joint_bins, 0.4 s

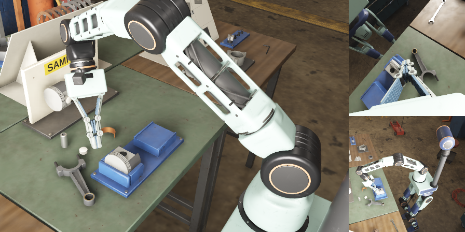R joints -14 49 -31 78 33 90 15, 499 26 141, -43 29 -86, 61 79 -4, 0. Torso joints 401. Base. Camera -18 589 788, 38 -71 -59, -85 -52 9

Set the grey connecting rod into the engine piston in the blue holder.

131 137 132 112 129 136 129 67 128 128 128 128
